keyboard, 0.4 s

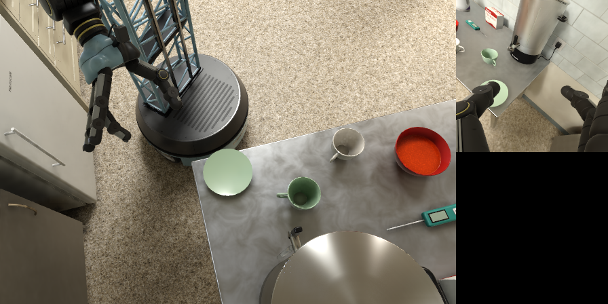R -183 580 323, 53 47 -71, -64 -32 -70, 109, tips 0 -69 176, 30 124 158, 0 63 178, -30 124 158. Camera 1749, -3 92 38, 100 4 0

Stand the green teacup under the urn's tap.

> d72 f28 s21 i2 e12 l2 x4
